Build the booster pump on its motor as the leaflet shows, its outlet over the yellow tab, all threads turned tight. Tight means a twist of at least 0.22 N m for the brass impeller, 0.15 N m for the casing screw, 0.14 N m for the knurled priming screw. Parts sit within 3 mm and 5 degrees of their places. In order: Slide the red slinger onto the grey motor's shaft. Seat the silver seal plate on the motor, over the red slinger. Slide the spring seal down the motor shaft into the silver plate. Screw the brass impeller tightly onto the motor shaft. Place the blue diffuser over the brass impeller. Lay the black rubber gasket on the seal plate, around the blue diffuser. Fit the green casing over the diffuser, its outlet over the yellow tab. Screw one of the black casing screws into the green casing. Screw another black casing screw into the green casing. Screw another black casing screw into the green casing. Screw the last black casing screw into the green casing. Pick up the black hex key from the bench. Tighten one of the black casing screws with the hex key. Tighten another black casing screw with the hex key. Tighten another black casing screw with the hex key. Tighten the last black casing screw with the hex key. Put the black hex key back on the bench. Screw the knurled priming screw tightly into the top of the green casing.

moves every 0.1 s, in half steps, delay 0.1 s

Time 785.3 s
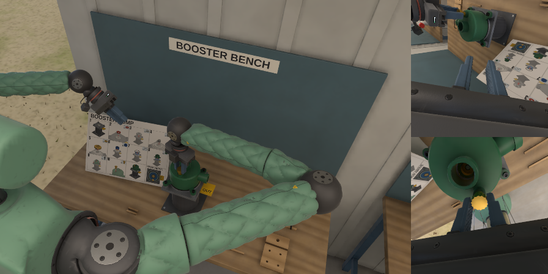C544 R487745452500600499578500437025e584672374 L431712486569569476438573529024e269678480

R499496497500580500500e498504506
R499496497500600500500
R499496497500602500500
R499496497500606500500e499508504
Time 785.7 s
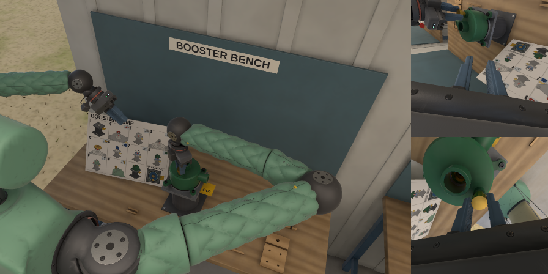C544 R487745452500600500541500409025e584672373 L431712486569569476438573529024e269678480

R499496497500606500500
R499496497500604500500
R499496497500606500500
R499496497501602498500e498508506
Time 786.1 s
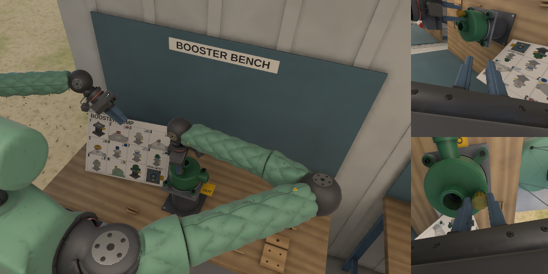C544 R487745452500600500466500406025e585674373 L431712486569569476438573529024e269679480

R499496497500602500500
R499496497500604500500e493506510
R499496497500604500500 Le507514505
R499496497500604500500e497504508
